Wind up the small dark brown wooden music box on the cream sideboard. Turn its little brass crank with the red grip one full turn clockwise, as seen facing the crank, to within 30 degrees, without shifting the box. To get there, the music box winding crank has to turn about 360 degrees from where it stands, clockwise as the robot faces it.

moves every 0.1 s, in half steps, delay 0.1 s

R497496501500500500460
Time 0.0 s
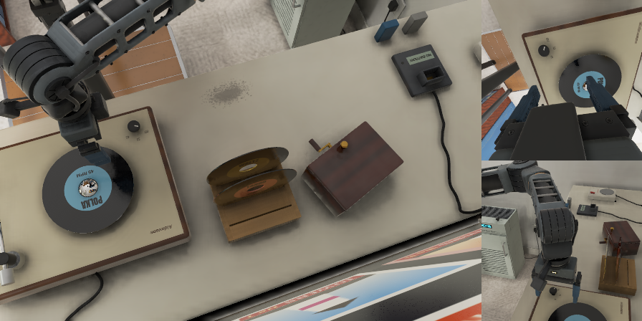C572 R442675316500600500533500406094e499619385

R511496505499504497460
R532496513499510494460
R558494520497518489500
R583494526495526485460
R594494528496532483460
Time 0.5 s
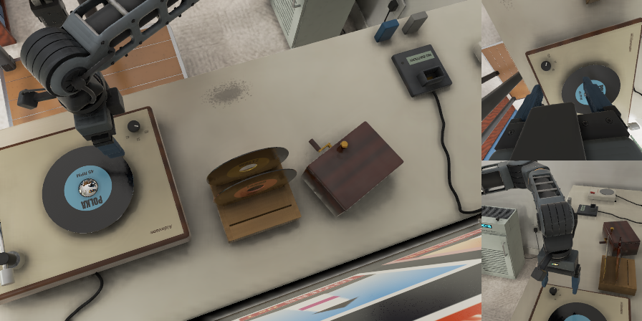C572 R452674319505600498523497403076e503618388

R597494530496532483460
R598492528494532482463
R598494528494530482500
R596496527496530483500
R597498525496532483500
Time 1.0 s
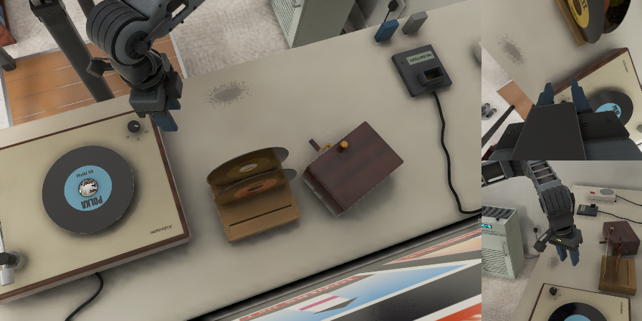C572 R479673326519598489492491401031e518614404

R598498524497532482500
R598500524496530481500
R597502523494530482500
R598502521496532483500
R597506518496532483500
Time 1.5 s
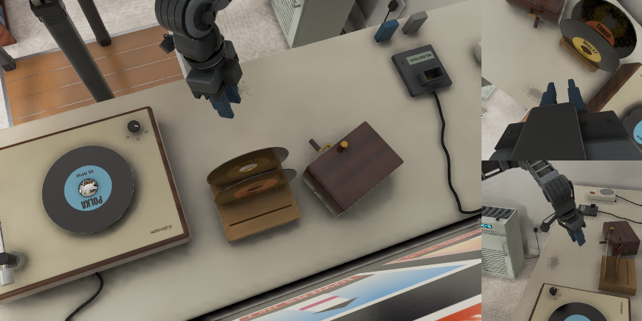C572 R507674332530593478461491409026e530612423

R596510515494530482500
R596516513494530482500e526524564
R593520506494530482500
R591532498494532482500
R585542489494532482500
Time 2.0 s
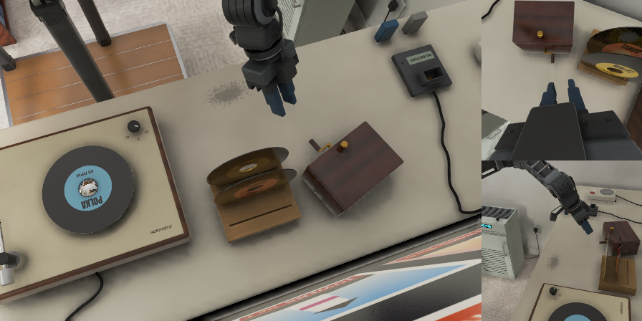C572 R534680335535586464434495425026e537616440

R561540486497526486500
R533530485496516491500
R514518490498508496500
hold
hold
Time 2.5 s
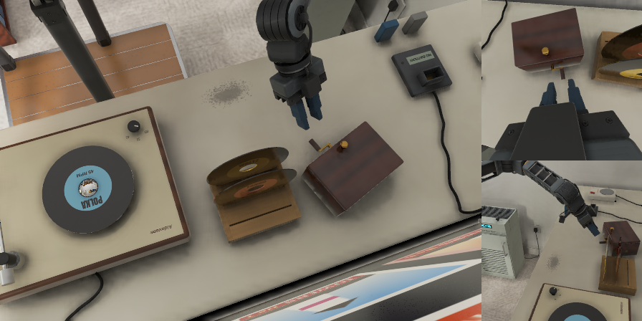C572 R546689331535582455422500438026e539624445

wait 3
R496494500
R496492500
R496494500
hold
hold
R502508497
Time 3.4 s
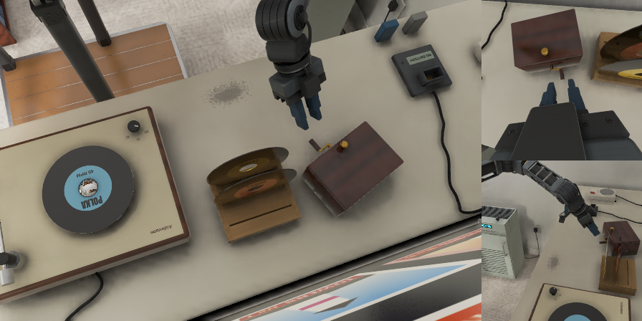C572 R545688331535582455422500437026e539624445

R505520492
R510534485499500497500
R512542481499502497500
R515544479
R517542480
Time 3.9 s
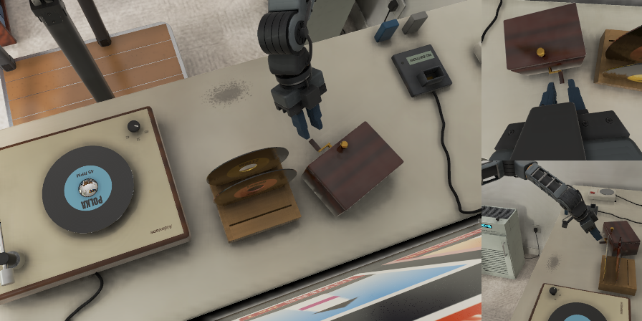C572 R548696328536582455422500438026e539628442

R511530483
R506516490
hold
hold
R497496501500500500484
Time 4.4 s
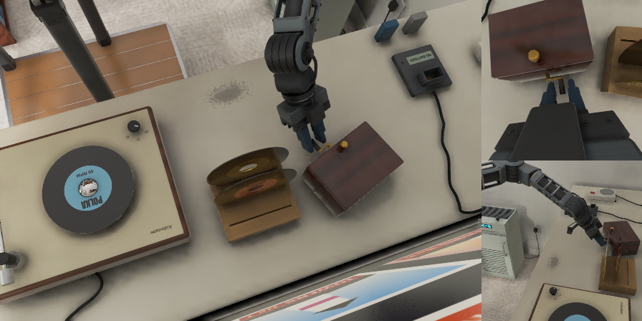C572 R551704324536582455421500438026e538634438

hold
hold
hold
hold
hold
hold
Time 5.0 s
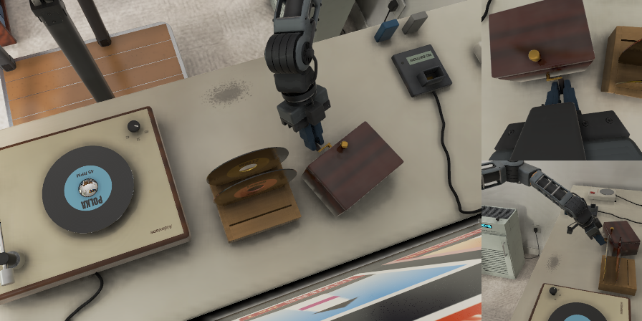C572 R551704324536582455422500438012e538634438

hold
R497502501
R497508501
R501522503
R506530506
R513528510
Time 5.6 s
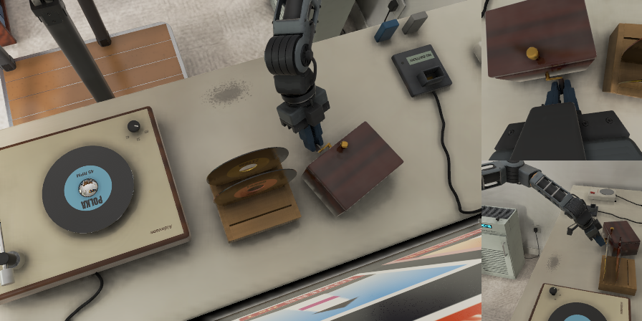C572 R551706325536582455422501438012e538635438

R515520514
R518510516
R519502519
R521496520
R522492518
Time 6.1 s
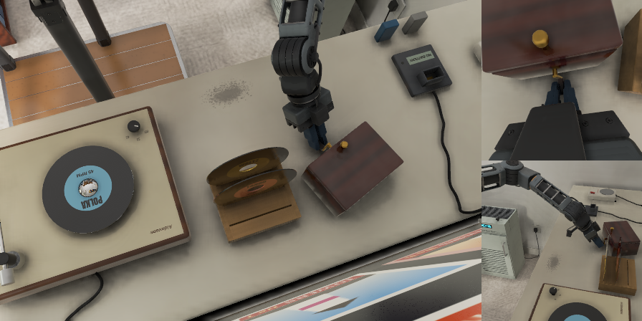C572 R556711328536582455421500438012e539638441

R518486516
R515480514
R508472510
R504464505
R497458501
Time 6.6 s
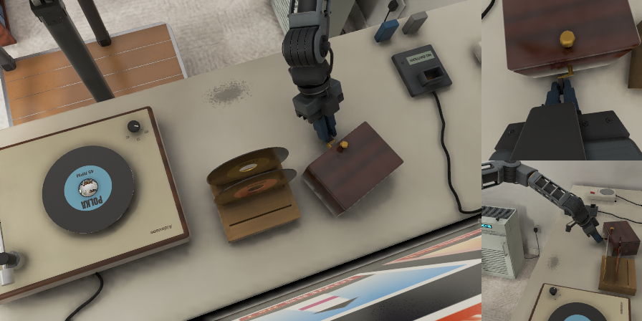C572 R560708332536582455422500438012e540636445

R492456495
R485460490
R480466487
R479476485
R477484483
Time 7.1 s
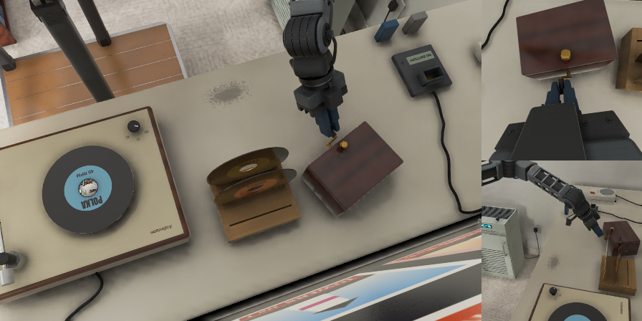C572 R559699330536582455422500438012e540630445

R476494482
R474502481
R477510483
R479518485
R485524490
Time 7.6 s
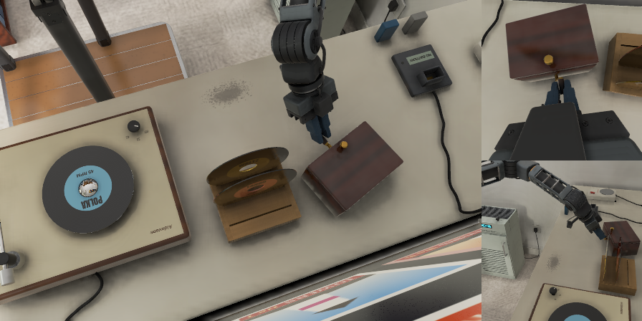C572 R553698326536582455422500438012e539630440

R489524495e500528493
R494518499e499522497
R496512500
R497506501
hold
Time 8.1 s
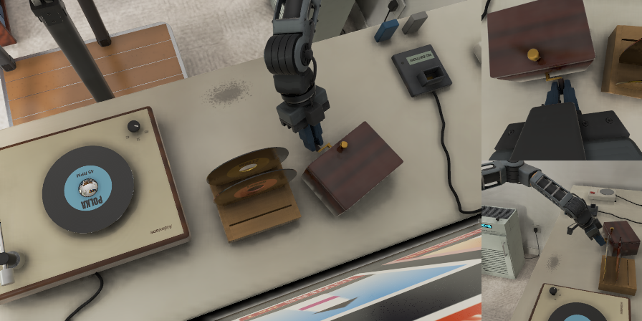C572 R551705324536582455422500438012e538635438

hold
hold
R497496501500500500507
hold
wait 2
R496490502500500500531
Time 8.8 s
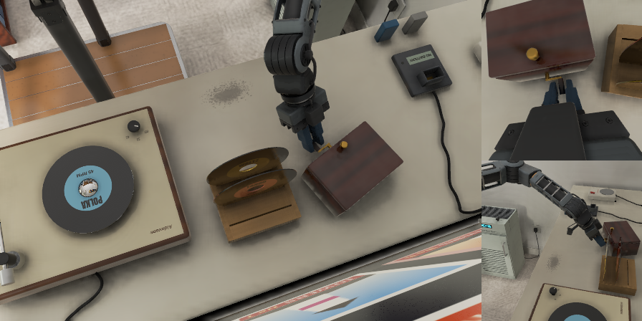C572 R551705324536582455422500438019e538634438

R492482509
R486466519
R477446530
R471432536
R468428537
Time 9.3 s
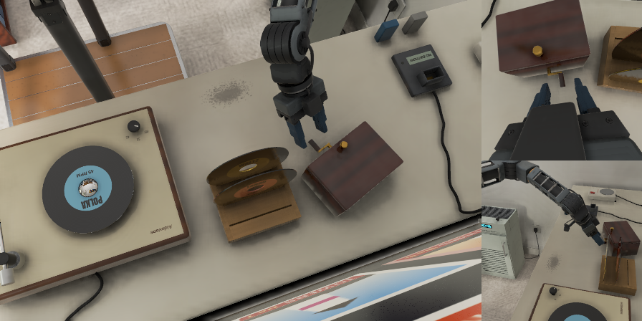C572 R548698328536582455422500438050e539630442

R473438532
R478454524
R486474515
hold
hold
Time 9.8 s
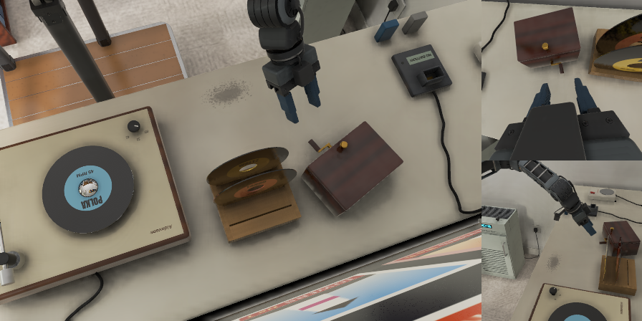C572 R542684335536582455422500438050e539620448

hold
R497496501
hold
hold
hold
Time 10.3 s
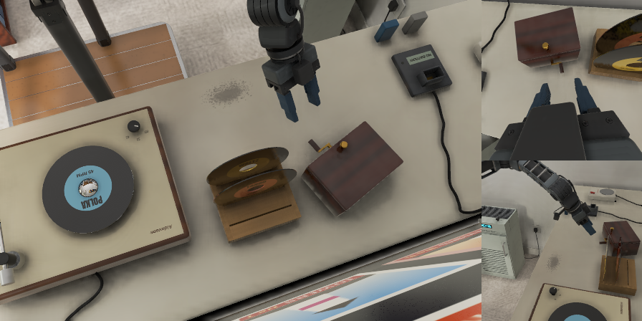C572 R542684336536582455422500438050e539620449

hold
hold
hold
hold
hold
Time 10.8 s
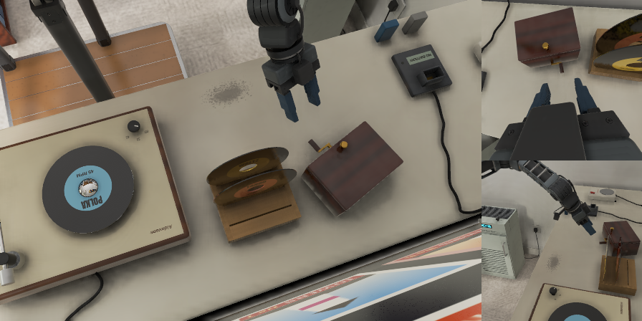C572 R542684336536582455422500438050e539620449

done
